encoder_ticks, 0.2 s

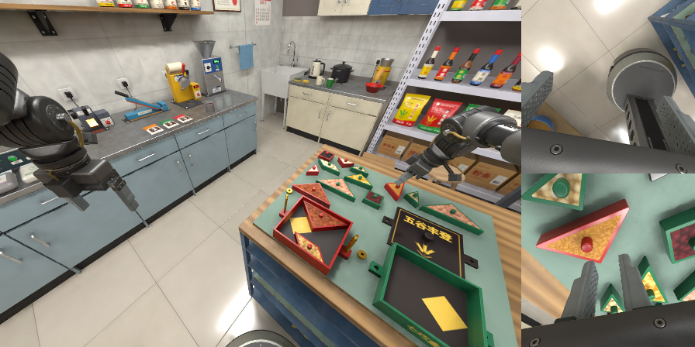R joints 104 45 -129 46 -59 36 -120, 640 -558 92, 20 18 -96, -63 77 1, 24. L joints 145 52 -127 129 -78 29 159, 393 364 244, 0 0 -100, 0 -100 0, 110. Torso joints 748. Base. Camera 134 0 572, 75 0 -66, 0 -100 0
3226,2561,576,2574,1371,2462,686,24,3695,2645,601,3519,1164,2382,3861,110,748,0,0,2048

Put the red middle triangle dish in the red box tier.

3196,2518,524,2459,1394,2550,655,24,3696,2646,601,3519,1163,2383,3861,110,748,0,0,2048
